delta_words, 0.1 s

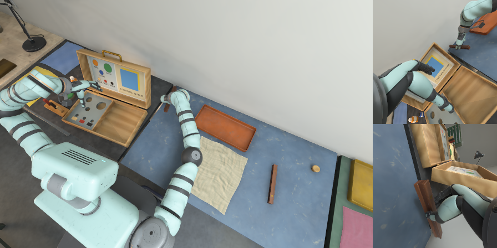R -113 839 589, 12 88 46, -97 0 25, 14, tips 13 24 104, 17 49 106, 3 50 105. L -411 604 448, 0 100 0, -50 0 -86, 81, tips 13 10 103, 18 -89 104, 3 -90 105. Base. Camera 910, -1 89 46, 100 1 0

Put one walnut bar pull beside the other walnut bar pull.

R right 1 up 5 close 14t502521493i499486494m500493497 L right 0 B500500500
